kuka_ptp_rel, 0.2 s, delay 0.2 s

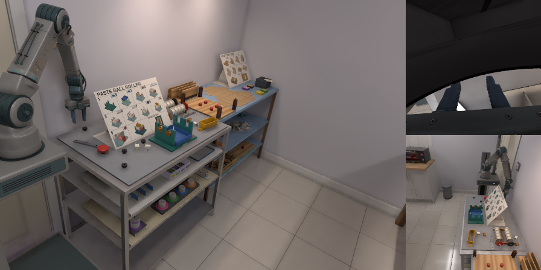R joints -23 41 10 115 -15 26 -36, 448 238 88, -1 0 -100, 99 -16 -1, 41. Torso joints 595. Base. Camera -295 -1007 804, 74 47 -48, 58 -81 12

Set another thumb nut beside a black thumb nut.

PTP_REL {A1 -0.27, A2 0.68, A3 -0.39, A4 -0.33, A5 -0.42, A6 -0.41, A7 -0.07}
